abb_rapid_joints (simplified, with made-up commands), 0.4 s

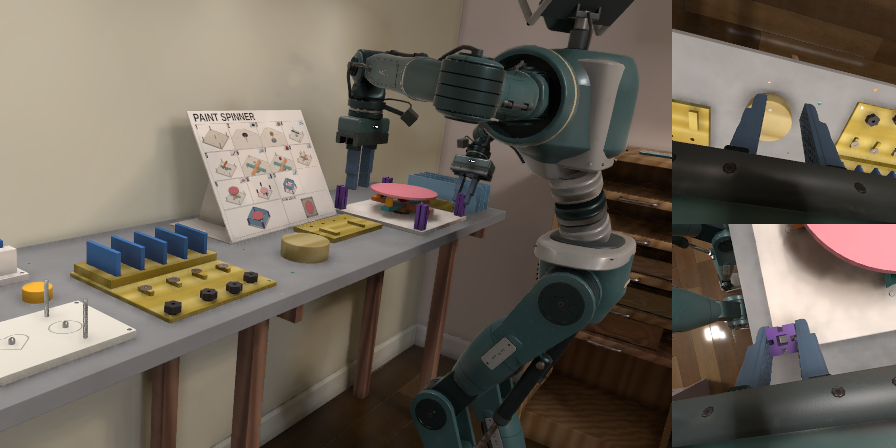R joints 44 81 -66 124 -84 57 -56, 322 -246 60, 0 48 -88, 100 0 0, 23. L joints 81 99 -77 134 94 -92 36, 280 382 179, 0 0 -100, -1 100 0, 34. Torso joints 391. Base. Camera -315 1342 389, 53 -81 -25, -81 -57 10
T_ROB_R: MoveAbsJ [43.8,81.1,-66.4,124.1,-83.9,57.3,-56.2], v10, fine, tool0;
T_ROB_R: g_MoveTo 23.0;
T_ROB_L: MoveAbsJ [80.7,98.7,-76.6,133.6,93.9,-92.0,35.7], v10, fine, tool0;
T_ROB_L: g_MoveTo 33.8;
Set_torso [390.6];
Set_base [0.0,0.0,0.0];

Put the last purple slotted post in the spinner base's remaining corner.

T_ROB_R: MoveAbsJ [42.6,79.9,-67.4,122.6,-85.2,56.1,-56.8], v20, fine, tool0;
T_ROB_R: g_MoveTo 11.9;
T_ROB_L: MoveAbsJ [80.7,98.2,-76.5,133.3,94.0,-92.4,36.0], v10, fine, tool0;
Set_base [-0.1,0.0,0.0];
